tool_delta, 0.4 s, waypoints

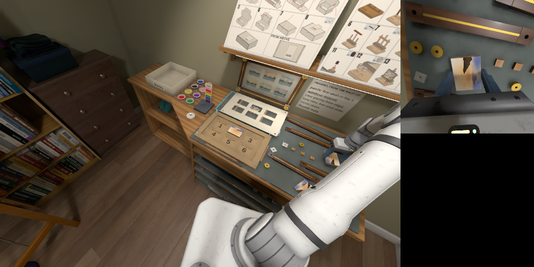R 670 655 366, 0 100 0, -95 0 32, 57. Base. Camera 1526, 0 78 62, 100 0 0

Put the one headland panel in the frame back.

R498604470500500549492 B500500500
